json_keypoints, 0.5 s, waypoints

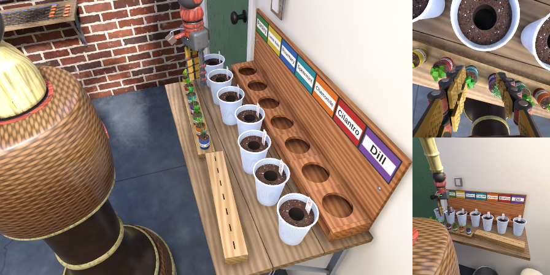R 559 62 141, 1 0 -100, 6 -100 0, 44. Base. Camera 169 -741 722, 32 64 -70, 86 -50 -6
{"arm": {"points": [558.3, 61.7, 261.1, 557.1, 93.8, 141.1, 560.8, 30.0, 141.0]}, "base": [0.0, 0.0, 0.000]}

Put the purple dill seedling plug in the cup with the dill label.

{"arm": {"points": [516.9, 33.5, 243.9, 526.9, 64.1, 123.9, 507.9, 3.0, 123.8]}, "base": [-0.1, -0.1, 0.000]}
